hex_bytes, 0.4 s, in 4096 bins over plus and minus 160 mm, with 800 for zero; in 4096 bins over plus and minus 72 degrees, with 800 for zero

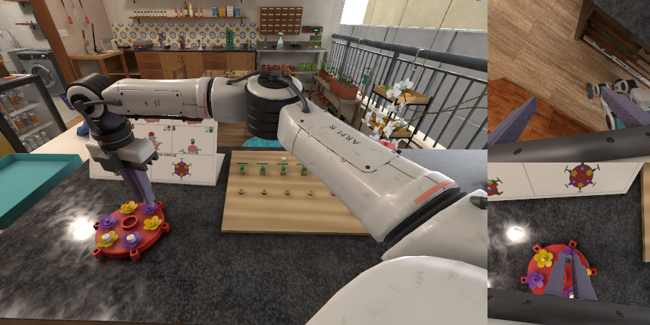R -245 365 383, 3 100 9, 96 0 -29, 14. L -494 159 -136, 0 100 0, 76 0 65, 128. Base. Head -40 34. Camera 437, 0 56 83, 100 0 0

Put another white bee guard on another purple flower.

7F87F1859800800800FF5800800800800800800000800800800800800
